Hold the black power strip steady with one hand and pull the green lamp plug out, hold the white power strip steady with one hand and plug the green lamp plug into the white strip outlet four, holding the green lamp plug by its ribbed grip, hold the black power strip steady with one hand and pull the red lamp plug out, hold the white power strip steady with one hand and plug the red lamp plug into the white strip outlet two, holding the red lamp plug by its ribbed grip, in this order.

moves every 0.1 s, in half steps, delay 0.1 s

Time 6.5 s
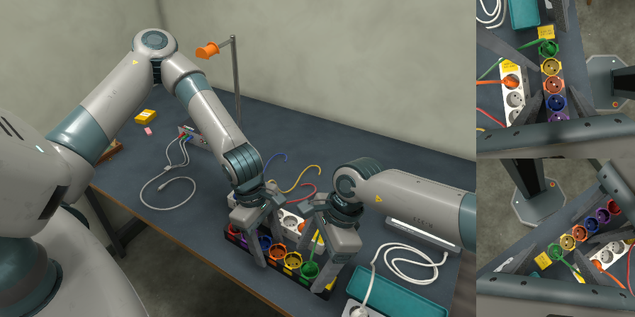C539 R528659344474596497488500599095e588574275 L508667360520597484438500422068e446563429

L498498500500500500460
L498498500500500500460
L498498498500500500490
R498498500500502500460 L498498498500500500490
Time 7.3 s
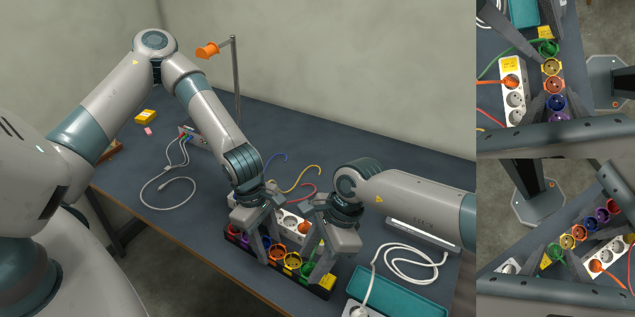C539 R528659344474596497488500599018e588574275 L508667360520597484437500422050e447563429

R498500496500500500482 L500498500500498500500
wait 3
L500502500
R498498500 L498506500
R498490500 L498510500
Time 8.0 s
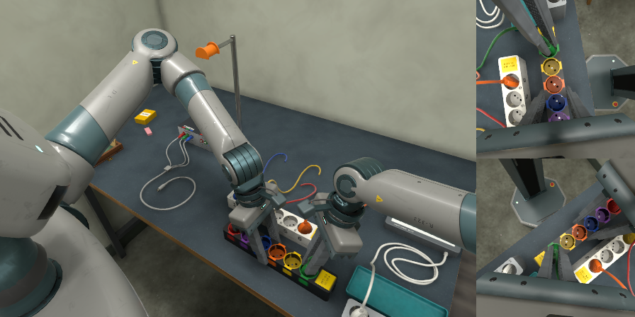C539 R528659344474596497488500599012e588574275 L508667360520597484438500422050e446563429

R498482500 L498512500
R498470500 L496514500
R498458500
R498446500 L496512498
R500442500 L496508498
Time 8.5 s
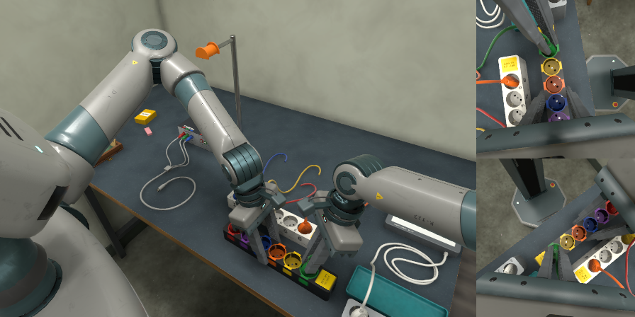C539 R528655344474596497488500599012e588571275 L508667360520597484438500422050e446564429

R500448500 L496504498
R500458500 L498500498
R498472498
hold
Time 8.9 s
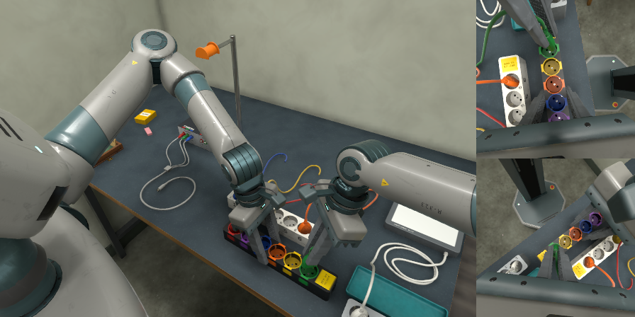C539 R528648344474596497488500599012e587568273 L508667360520597484438500422050e446564429

hold
R498496500
hold
hold
hold
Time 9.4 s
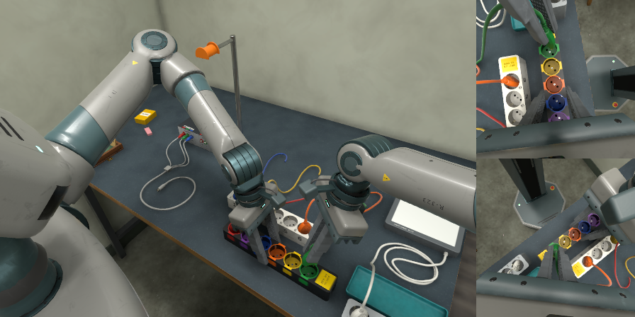C539 R528646344473596497488500599012e587568273 L508667360520597484438500421050e446564429

hold
hold
hold
hold
hold
L498498500
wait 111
L498498498502500500518
hold
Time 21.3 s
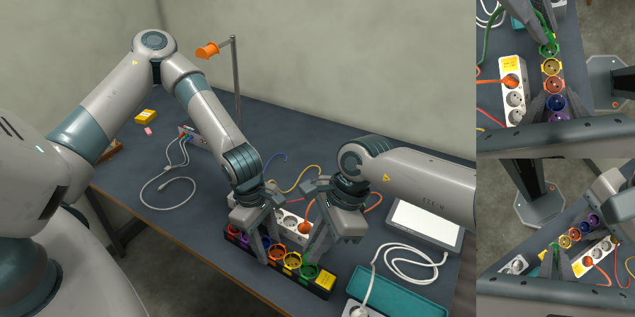C539 R528646344473596497488500599012e587568273 L508667360520597484438500422050e446564429

L496496498
L494486501500500500500
R498494502 L492472503
R493482513e493486515 L487442509
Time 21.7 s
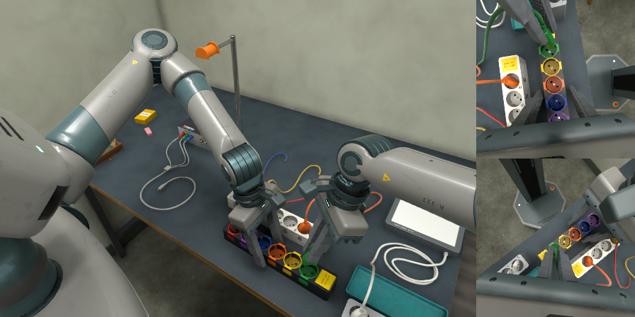C539 R528646344473596497488500599012e587568273 L508666360520597485438501422068e445563429

R486466527 L480412518
R476460562 L470382529
R463460596 L464368543e398426507
R452472629 L460378568e379444515
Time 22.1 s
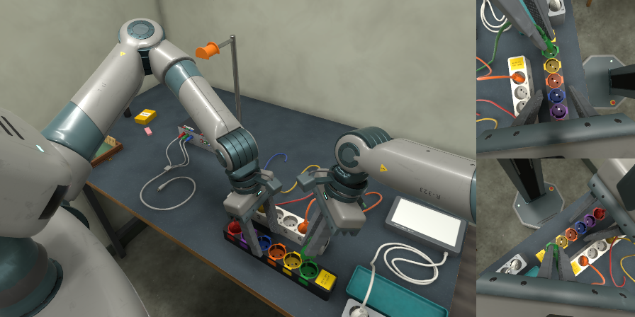C539 R525641351473596497488500599012e584564280 L504650364521597485438501421068e435553430

R445482650500498500500 L458402594e369472522
R444492658 L457438622498498500500e366508530
R448498651 L457468643e368530532
R459500622 L461498644e386546530
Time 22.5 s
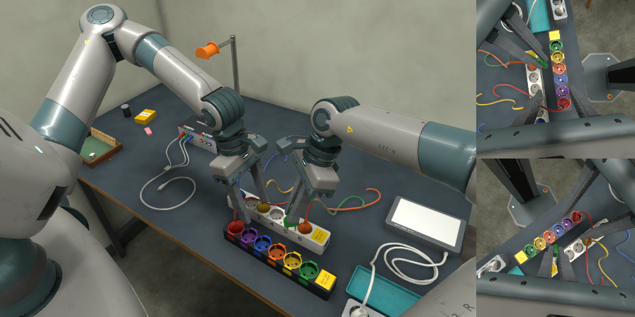C539 R518639371473596495487501599012e575564302 L499639378521597484438501421068e414551434

R470500587 L468518631
R484498550 L482542594
L495558559502498502500
L503558528
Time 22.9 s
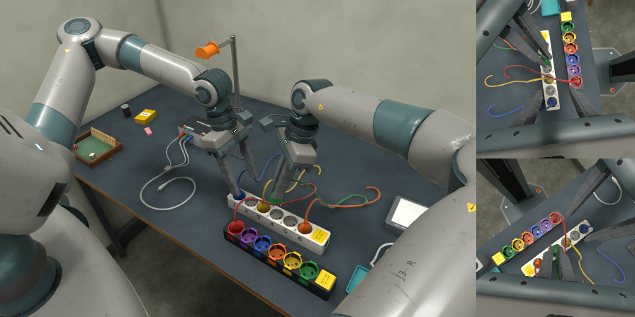C539 R514640385473596496487501599012e569565311 L495642397521596483439500421068e403559437

L505544512
L502524504
hold
hold
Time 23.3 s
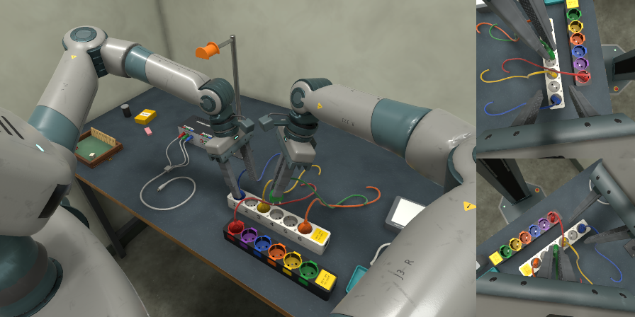C539 R514640386473596496487500599012e569565312 L495648400520597484439500421068e404562438

hold
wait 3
R502498496 L502498496
L504496496
hold
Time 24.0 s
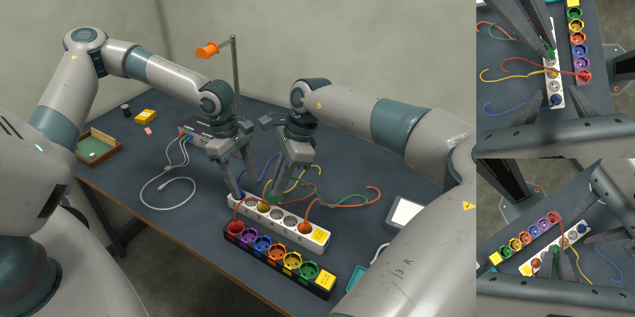C539 R514640385473596496487500599012e569565312 L495649399520597485439500421068e405562438

R502498496 L502498496
hold
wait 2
R500502496 L502506496
R500508496 L506518495
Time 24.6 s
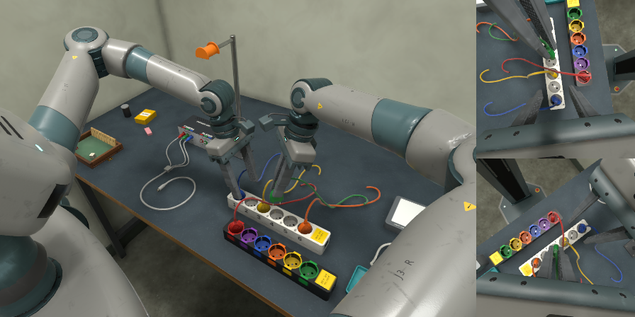C539 R514640385473596496487500599012e569565311 L495649399520597485439500421068e405562438

R500518498 L513544493
R500530498 L519566490e539530507
R500538498 L519578488e545536506
R500542498 L519576488e541534506
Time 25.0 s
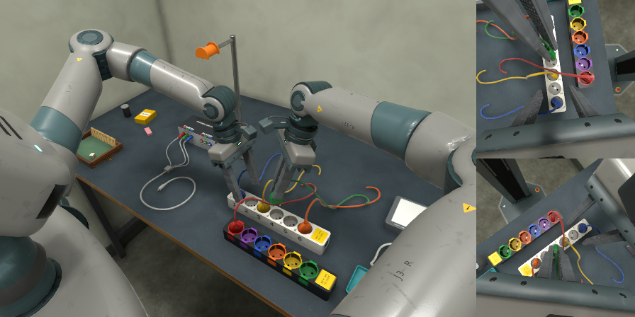C539 R514643385473596496487500599012e569568312 L497656399520597484439500421068e409565439

R500540498 L513562489e533532505
R500536498 L511546489e526526504
R500532498 L505528491e518518502
R500526498 L503514494500502498460e508510501
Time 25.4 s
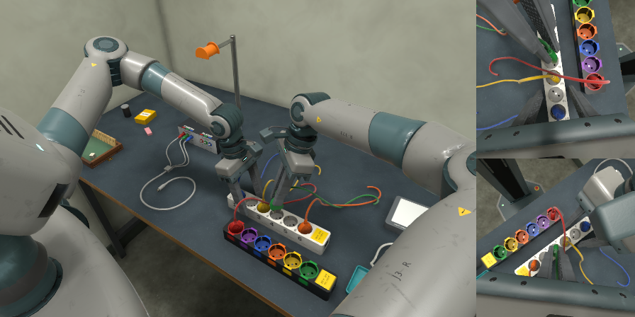C539 R514649385473596496487500599012e569571313 L500665397520597484439500421068e414569440

R500520498 L502506496500502500460e506506501
R500516498 L500500498500500500460
L500500498500500500490
L500500498500500500490
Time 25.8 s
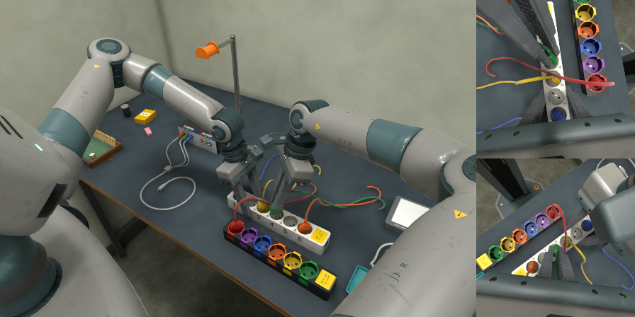C539 R514653386473596496487500599012e570573313 L500666397520597484439500421050e414570440

R500500496502500500500 L500500498500500500490
hold
hold
R500498498
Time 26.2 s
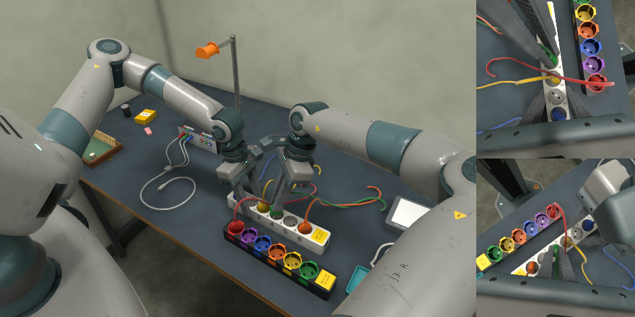C539 R514653385473596497487500599012e570573313 L500666397520597484439500421050e414570440

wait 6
R500500498
R500504500498498500500
R500510500
R500512498
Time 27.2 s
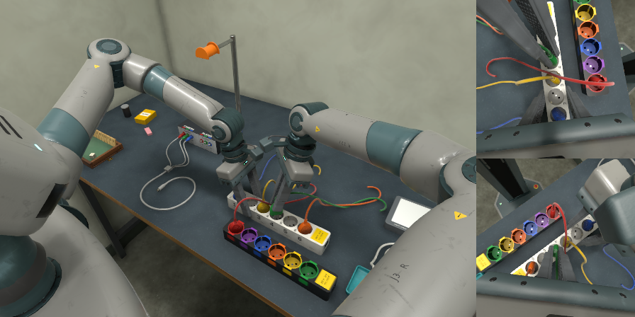C539 R514654386473596496487500599012e569573313 L500666397520597484439500421050e414570440

R500514498
R500514498
R500516498
R500516498
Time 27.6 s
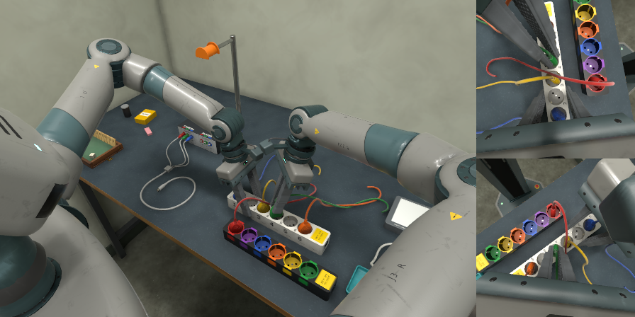C539 R514656386473596495486501599012e569575314 L500666397521597484439500421050e414570440

R500518498
R500518498
R500516498
R500520498
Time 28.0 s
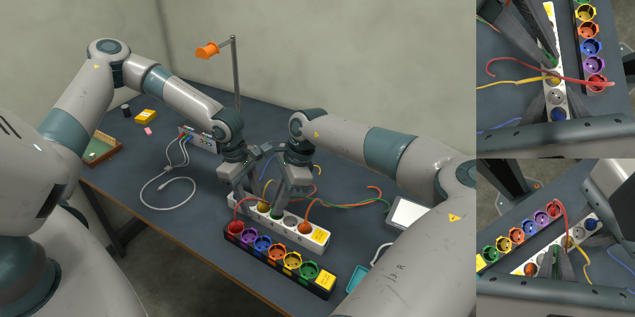C539 R514657386473596496487501599012e570576314 L500666397521597484439500421050e414570440

R500524500
R500526500
R500526498
R498528498502500498500e498512504
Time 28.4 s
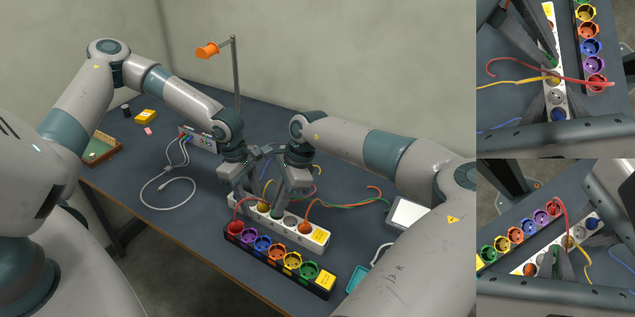C539 R514659386473596496486501599012e570577314 L500666397521597484439500421050e414570440

R500500498500500500500e500502500
R500500498500500500500e500502500
R500498498500500500500e500508502
Re500506502
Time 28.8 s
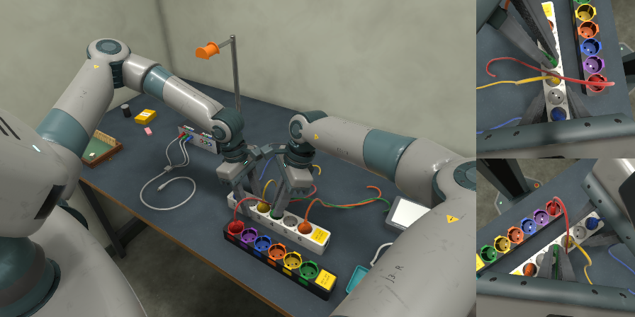C539 R514659386473596495486501599012e570577314 L500666397521597484439500421050e414570440

hold
hold
R498496498
R498494498
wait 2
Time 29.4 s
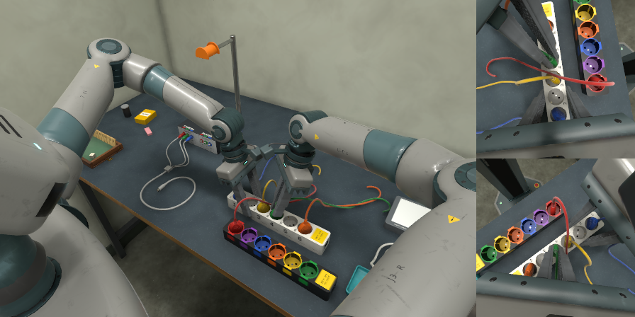C539 R514659386474596496487501599012e570577314 L500666397521597484439500421050e414570440

R498494498502500500500
R498494498502500500516 L500498498500500500518
R500494498
R502490498 L500496498
R506480497 L500490500
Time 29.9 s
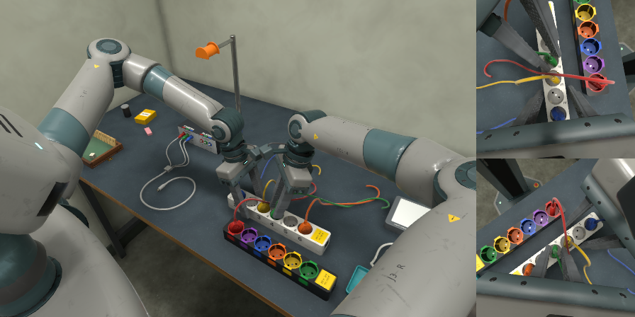C539 R514658386474596496487500599028e570576314 L500666397521597484439500421068e414570440

R512460497500502500500 L496478500
R519430492500506502500 L490454503500498500500
R527408484500514504500 L482426506500494500500
R531402463501526508500 L474394504500486500500e451448490
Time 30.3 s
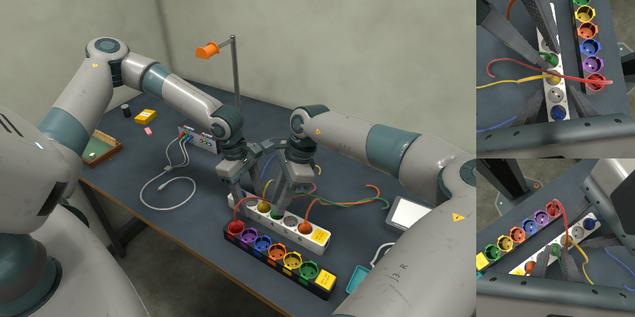C539 R516650385473596497489500599028e571572311 L499661398521597484440500420068e411567440

R529410439501538512539e546454409 L468374501502478502468e446434485
R522436414501552516500e559466380 L463376487502466502500e450428480
R516460394502560520500e567480355 L459392470502456504500e462428477
R511482380504566522500e567494337 L455426448503444506500e482432478
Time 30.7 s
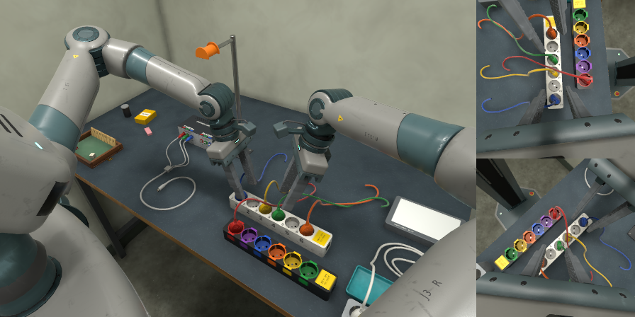C539 R520639375467594505513499599067e579566295 L494643397523597488452500412036e403557437

R509494377506568524500e562502326 L455456428501436506500e508434473
R504508385508566521500 L456482414501430506500
R495522400508560519500 L457496407501430506500
R483538429505548516500 L464506415500436504500
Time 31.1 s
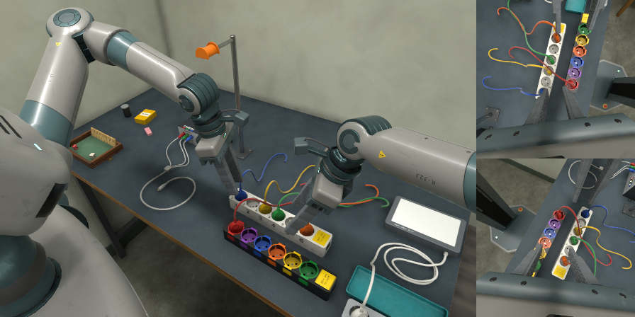C539 R521639358461590522546498589067e588566269 L487638386523597497485500401036e405547433

R476552456505536512500 L471514428500444504500
R474554480503524508500 L481518449498460502500
R477544492503516506500 L487518469498474502500
R484528497 L492512483
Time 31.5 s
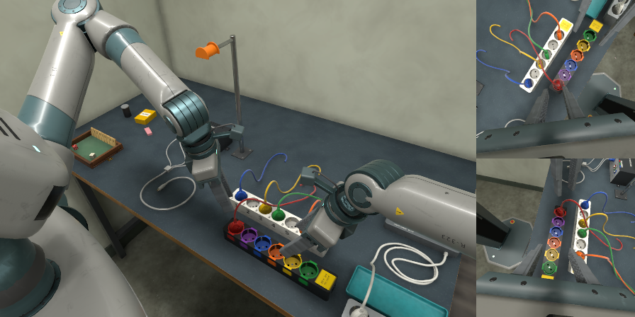C539 R519646352461587530560499580067e589569263 L484640377521598503509501400036e414542430

hold
R494504499
hold
hold
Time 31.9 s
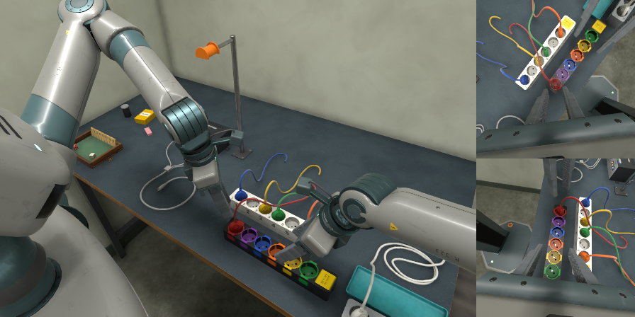C539 R517649352461587531562500579067e590571263 L483641376521598503512500401036e415542430

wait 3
R498500500 L498500500
L496500502
hold
L498498500
hold
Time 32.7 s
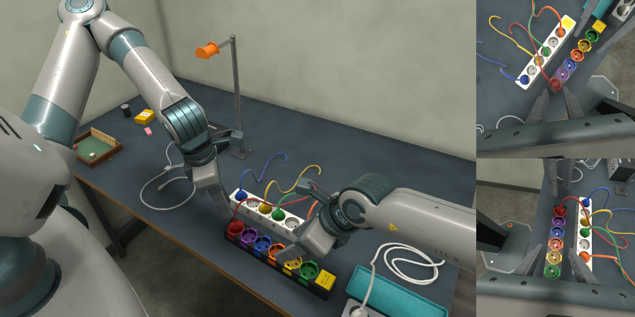C539 R517649353461587531562500579067e590571263 L483642376521598503512500401036e415542430

hold
R496506502 L502508498
R491518507e496504522 L504520500
R479540514 L510544499
R472560521 L514562501500502500500e545538510
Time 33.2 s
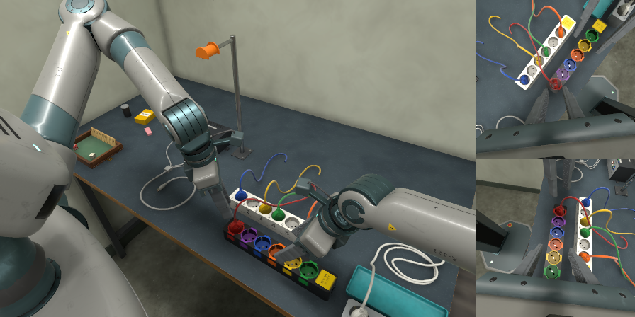C539 R517651353461587531562500579067e589571265 L484643376521598503512500401036e416543430

R466570525 L516570501
R466572523 L514566501
R470560521 L512558499
R475550516 L508548497
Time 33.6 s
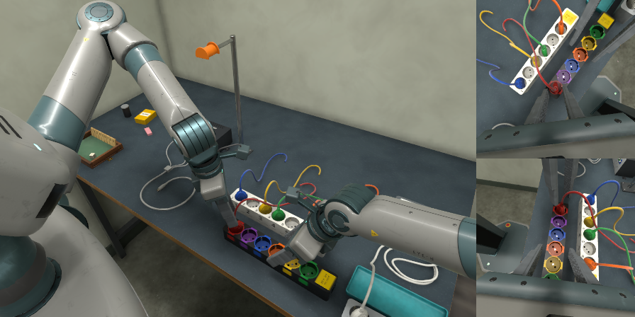C539 R512661357461587531562500579067e589577274 L486653377520598502512500401036e423550432

R483534512 L506534497
hold
hold
L500502500
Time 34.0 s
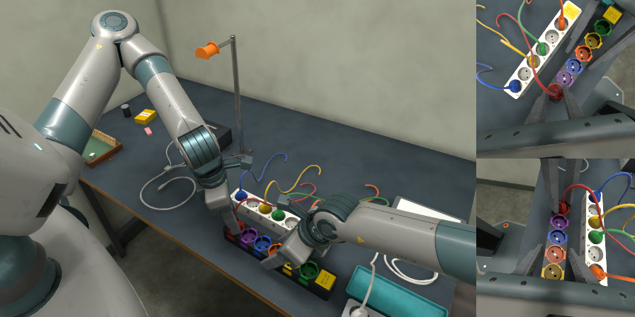C539 R510666359461587531562500579067e588580277 L487659376520598502511500401036e426554433

hold
R498498498500500500460
R498498498500500500460
R498498498500500500460
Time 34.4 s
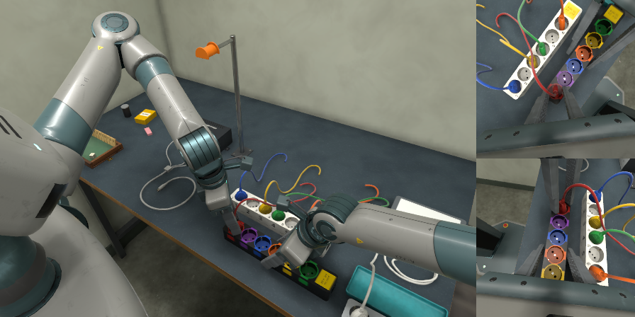C539 R509667359461587531562500579049e588580278 L487659377521598502511500401036e426554433

R498498498500500500490
R498498498500500500490 L498498498500500500464
R498498498500500500490
hold
hold
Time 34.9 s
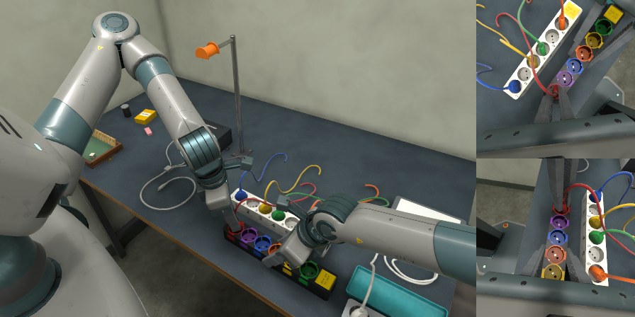C539 R509667359461587531562500579050e588580278 L487659377520598502512500401013e426554433

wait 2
R498502498 L500498498
R498506498 L500496498
R498510498 L500490498
R500514498 L500480498
L500470498
R500516498 L500458498
R500514498 L498448498
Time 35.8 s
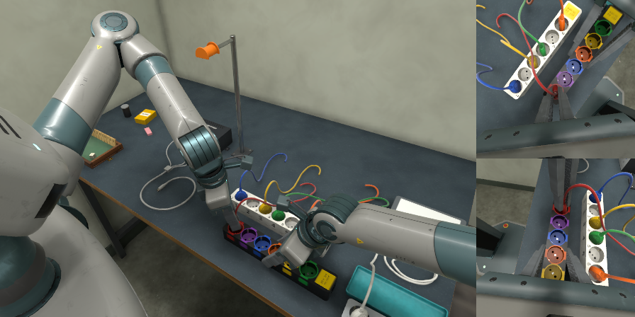C539 R509667359461586531562500579050e588580277 L488657376521598502511500401013e425552433

R500510498 L498442498e476456484
R500506498 L498448498
R500502498e497494506 L500458500
R500500498e497492506 L500472498
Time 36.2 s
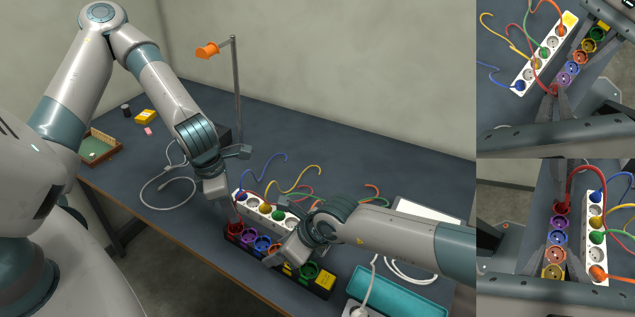C539 R509667359460586531562500579050e588580277 L487649376521598502511500401013e421546431

Re497494506
L498492498
hold
hold
